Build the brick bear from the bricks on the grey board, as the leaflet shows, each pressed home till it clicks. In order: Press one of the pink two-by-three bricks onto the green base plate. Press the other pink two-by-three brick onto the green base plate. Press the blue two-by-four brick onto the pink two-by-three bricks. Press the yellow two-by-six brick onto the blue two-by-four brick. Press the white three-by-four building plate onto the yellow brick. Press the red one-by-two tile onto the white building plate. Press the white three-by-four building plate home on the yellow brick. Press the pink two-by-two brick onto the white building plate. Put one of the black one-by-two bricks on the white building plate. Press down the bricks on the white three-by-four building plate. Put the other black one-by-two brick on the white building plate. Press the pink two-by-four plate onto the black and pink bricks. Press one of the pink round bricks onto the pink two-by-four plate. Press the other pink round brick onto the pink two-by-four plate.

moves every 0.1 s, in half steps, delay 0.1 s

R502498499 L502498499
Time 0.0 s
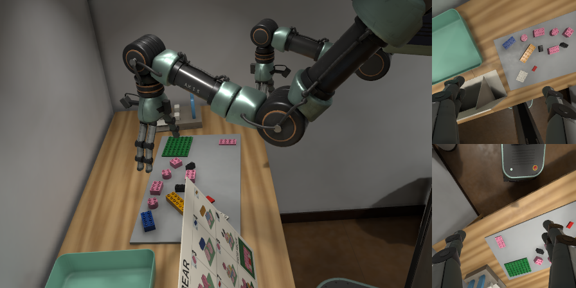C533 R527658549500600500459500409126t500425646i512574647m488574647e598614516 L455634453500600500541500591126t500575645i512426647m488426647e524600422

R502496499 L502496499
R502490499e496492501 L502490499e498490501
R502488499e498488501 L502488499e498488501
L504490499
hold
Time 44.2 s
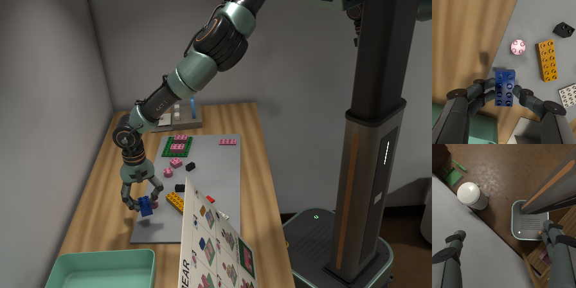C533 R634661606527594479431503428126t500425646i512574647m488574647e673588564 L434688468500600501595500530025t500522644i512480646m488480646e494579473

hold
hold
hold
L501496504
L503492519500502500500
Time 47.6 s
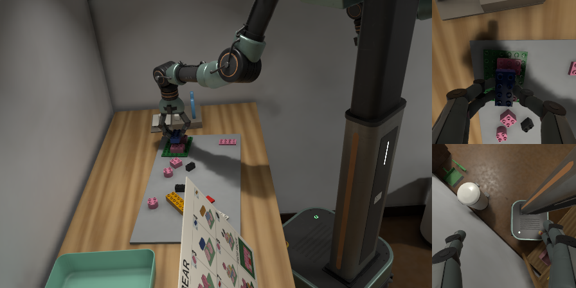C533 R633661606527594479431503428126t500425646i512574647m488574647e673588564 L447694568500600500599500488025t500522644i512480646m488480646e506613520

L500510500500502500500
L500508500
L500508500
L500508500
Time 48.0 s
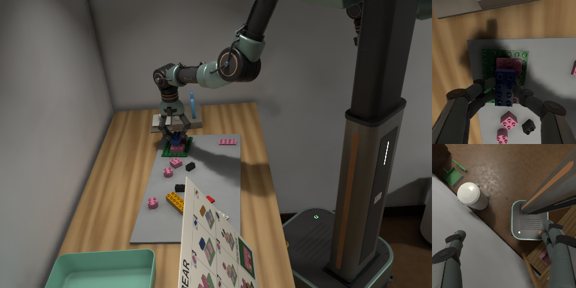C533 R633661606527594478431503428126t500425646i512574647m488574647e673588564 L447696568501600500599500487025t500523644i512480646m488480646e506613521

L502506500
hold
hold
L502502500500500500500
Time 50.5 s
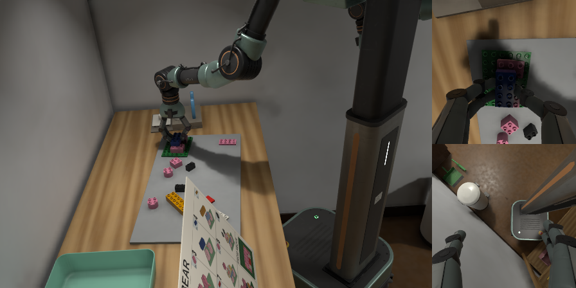C533 R635661606526594479431503428126t500425646i512574647m488574647e673588564 L447698568499600501599501488025t500523644i512481645m488481645e505612523

L502516499
L502516499
R496498501
hold
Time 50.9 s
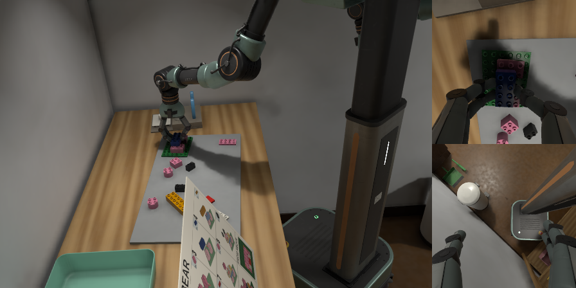C533 R634661606527594479431503428126t500425646i512574647m488574647e673588564 L447698568500600501599500488025t500523644i512481645m488481645e506613522

hold
L502512499t500487496i500509497m500510497
L502506500t500501500i500501500m500501500
L502502500t500502500i500499500m500499500
L502498499t500502500i500498500m500498500
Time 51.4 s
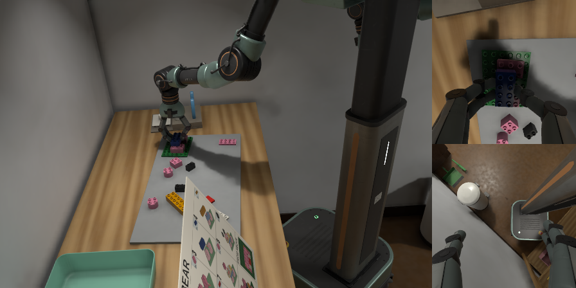C533 R634661606527594479431503428126t500425646i512574647m488574647e672588564 L447697568500600500599500488028t500525644i512480645m488480646e506613522

L502488499t500503500i500496500m500496500
L503476497t500508500i500490500m500490500
L503460486500496500500t500510501i500489501m500488501
L504454468500490500500t500506501i500491501
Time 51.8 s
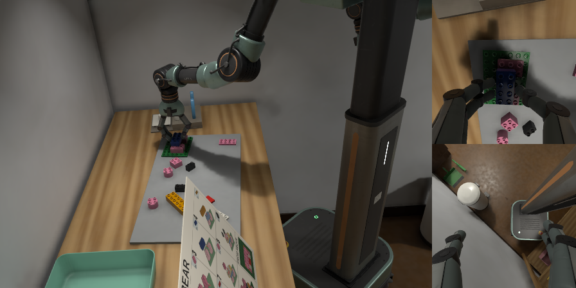C533 R633661606527594478431503428126t500425646i512574647m488574647e672588564 L447694568500600500599500488040t500530644i512474646m488474646e506612519

L508466430500480500500
L511484393500472500500
L511496375500468500500
L511500369500466500500i500499500
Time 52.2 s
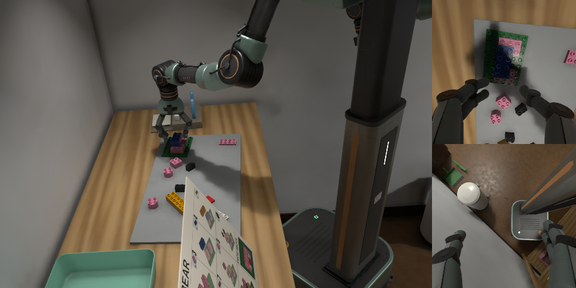C533 R633661606527594478431503428126t500425646i512574647m488574647e673588564 L449689551500600500600500504051t500535645i512467646m488467647e506607498

L511502369500464500500
L512504373500464500500
L512506373500466500500
L512508371500466500500
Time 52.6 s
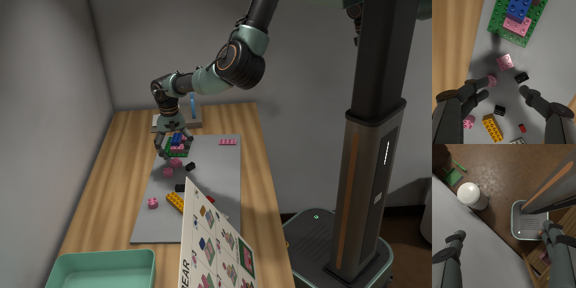C533 R633661606527594479431503428126t500425646i512574647m488574647e673588564 L451690524500600500596500529051t500535645i512467646m488466647e504591476

L512510371500464500500
L510510379500466500500
L508510395500472500500
L508510413500478500500
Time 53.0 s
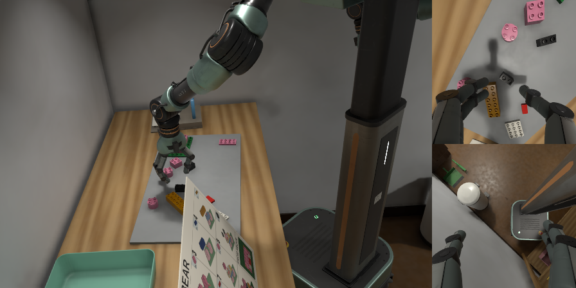C533 R633661606527594479431503428126t500425646i512574647m488574647e673588564 L453692497500600500585500552051t500535645i512466646m488466647e502577467

L507510442500484500500
L505508466500490500500
L502504484
hold
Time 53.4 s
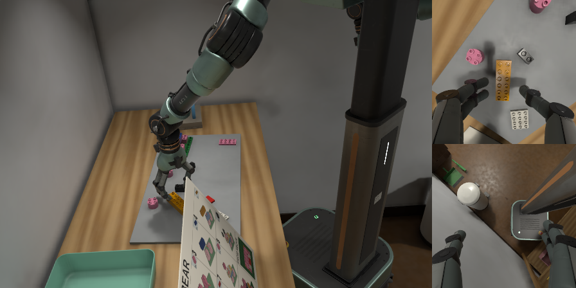C533 R633661606527594479431503428126t500425646i512574647m488574647e673588564 L455694486500600501580500561051t500535645i512466646m488466647e502575465

L501500502
hold
L501500502t500496500i500504500m500504500
L501510502t500495500i500505500m500505500
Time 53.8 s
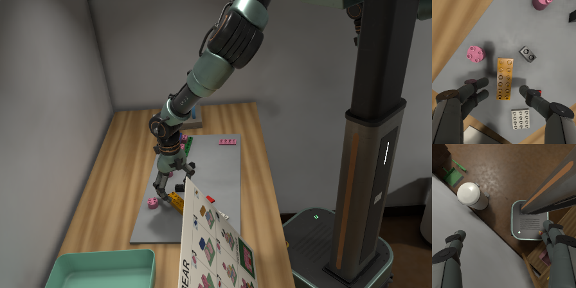C533 R633661606527594479431503428126t500425646i512574647m488574647e672588564 L454694485500600501580500561051t500535645i512467646m488466647e503576465

L501524502t500495500m500505500
L501532502i500502500m500502500
L501534502t500490498i500507499m500508499
L501528502t500497499i500502499m500503499
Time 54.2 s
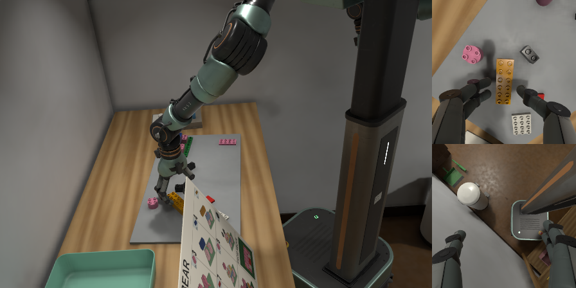C533 R633661606527594479431503428126t500425646i512574647m488574647e672588564 L454700486500600501580500561041t500529645i512471647m488471647e506584469

L501518502t500492498i500507499m500507499
L501508502t500504501i500498501m500498501
Li500498501m500497501
Lt500506502
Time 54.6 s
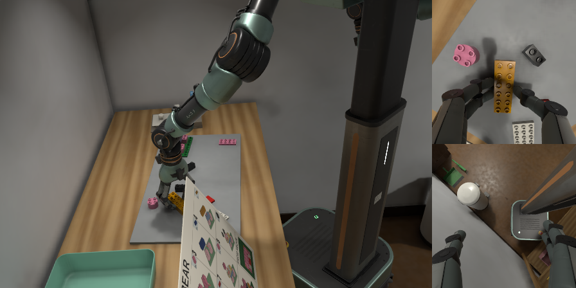C533 R633661606527594479431503428126t500425646i512574647m488574647e673588564 L455704486500600501580500561033t500525645i512475646m488475646e507587471

Lt500503501
Lt500501500
hold
hold
L501498502
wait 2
Lt500495500i500505500m500505500
hold
L500498502t500495500i500505500m500505500
